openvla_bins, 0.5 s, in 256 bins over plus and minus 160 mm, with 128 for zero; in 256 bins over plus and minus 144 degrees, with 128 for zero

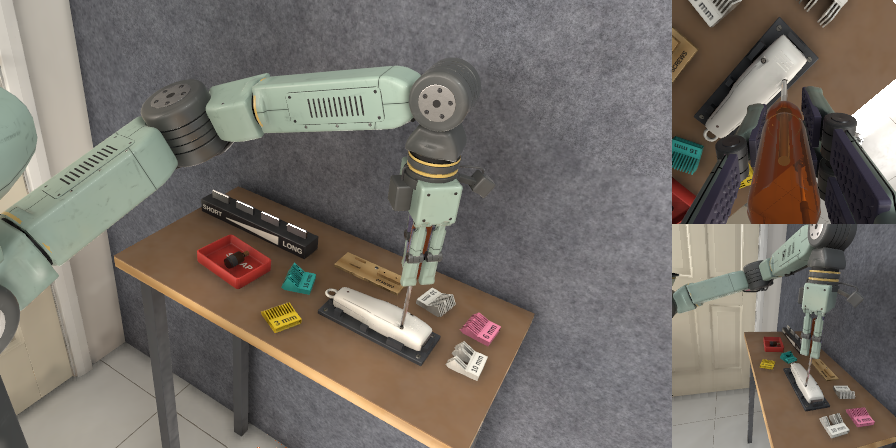R 108 56 755, -6 83 56, 19 56 -81, 25. Camera 1406, 9 -83 -55

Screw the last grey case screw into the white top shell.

128 128 128 123 175 159 33
